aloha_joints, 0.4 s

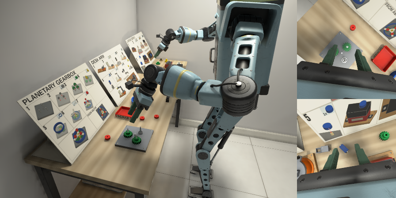R joints 35 58 -35 103 -137 67 38, 507 -406 133, 53 -5 -84, -10 -100 -1, 45. L joints 9 65 -14 115 -143 76 60, 408 477 123, 42 24 -87, 48 -88 -1, 50. Torso joints 519. Base. Camera 167 1087 576, 23 -84 -49, -96 -27 0
[0.164, 1.135, -0.248, 2.009, -2.488, 1.325, 1.053, 0.45, 0.611, 1.006, -0.607, 1.797, -2.392, 1.175, 0.666, 0.41, 0.519, 0.000, 0.000, 0.000]

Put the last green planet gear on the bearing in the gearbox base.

[0.165, 1.135, -0.249, 2.009, -2.488, 1.327, 1.053, 0.45, 0.597, 1.076, -0.543, 1.593, -2.317, 1.083, 0.610, 0.41, 0.519, 0.000, 0.000, 0.000]
